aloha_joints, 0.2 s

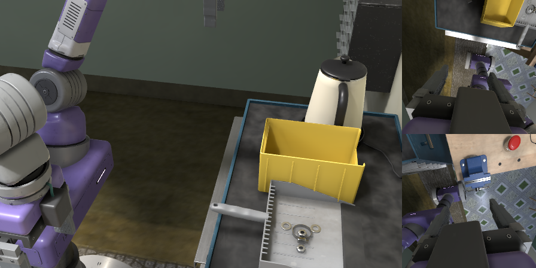R joints 17 -3 -2 87 -19 89 -19, 324 -400 298, 0 0 -100, 0 -100 0, 94. L joints -5 16 2 57 -22 109 0, 421 276 379, 0 0 -100, 0 -100 0, 94. Torso joints 270. Camera 613 -734 779, -18 79 -59, 98 21 -1
[-0.091, 0.271, 0.038, 0.995, -0.378, 1.899, 0.008, 1.00, 0.288, -0.053, -0.034, 1.518, -0.333, 1.562, -0.338, 1.00, 0.270]

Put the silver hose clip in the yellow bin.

[-0.091, 0.271, 0.038, 0.995, -0.378, 1.899, 0.008, 0.93, 0.288, -0.053, -0.034, 1.518, -0.333, 1.562, -0.338, 1.00, 0.270]
